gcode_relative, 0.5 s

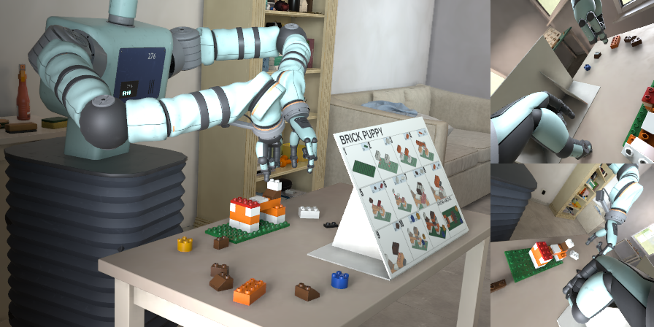R 502 -95 163, 1 -1 -100, -11 99 -1, 0, tips 18 37 67, 14 40 105, 5 37 62. L 501 103 150, 0 0 -100, -86 52 0, 28, tips 13 -11 104, 12 -67 105, 5 -36 62. Base. Camera 1008 -1245 467, -43 88 -22, 89 45 5

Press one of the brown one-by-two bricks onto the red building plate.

T2 G91 G1 X0.0 Y0.0 Z0.0 A0.0 B0.0 C0.0 S28.4
M100 (base) 40.2 22.8 -11.9
